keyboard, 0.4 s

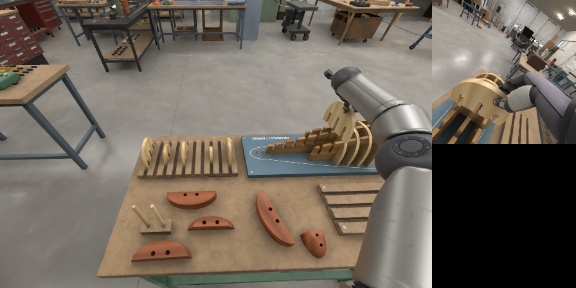R 479 371 523, 16 94 30, 98 -18 2, 7, tips 12 29 105, 21 47 105, 6 49 105, -8 36 47. Base. Camera 648, 0 72 69, 100 0 0

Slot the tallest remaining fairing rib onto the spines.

> d2 f10 i1 e3 j4 x7 thumb 1 1 -1
